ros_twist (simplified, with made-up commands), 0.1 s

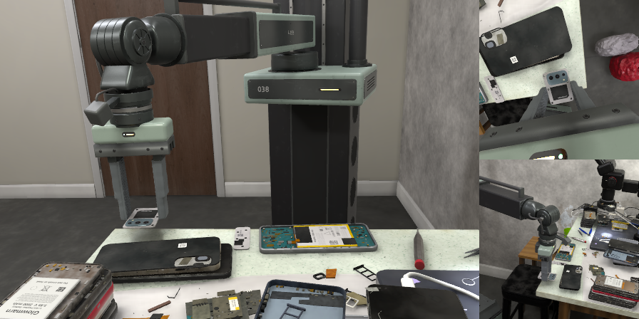R 802 -11 44, 0 0 -100, 38 -92 0, 49. Camera 1273 392 303, -86 -42 -29, -42 91 -5

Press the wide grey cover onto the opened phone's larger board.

twist: {linear: {x: -0.032, y: 0.116, z: 0.002}, angular: {x: 0.00, y: 0.00, z: 0.00}}
gripper: {position: 0.041}
